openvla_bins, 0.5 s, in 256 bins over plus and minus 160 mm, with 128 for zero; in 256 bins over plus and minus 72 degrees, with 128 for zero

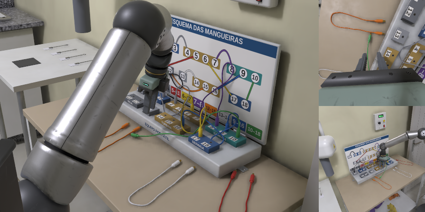R -32 4 1179, -16 84 51, 43 -41 80, 28. Base. Camera 639, 1 -90 -43

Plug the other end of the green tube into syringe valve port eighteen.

115 138 140 127 129 131 66 128 128 128
